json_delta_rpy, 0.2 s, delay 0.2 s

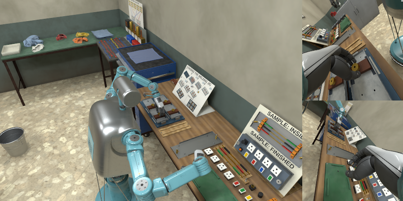R 391 -437 192, 15 21 -96, 55 79 26, 22, tips 15 29 124, 22 65 125, 4 65 125. L 451 203 65, 0 1 -100, -17 99 1, 31, tips 15 -24 125, 23 -70 126, 6 -69 125. Base. Camera -128 -1109 1198, 30 76 -57, 92 -39 -4

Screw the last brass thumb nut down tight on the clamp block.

{"left": {"position": {"x": -0.5, "y": -0.5, "z": -0.6}, "rotation": {"roll": -0.2, "pitch": 0.2, "yaw": 14.0}}}
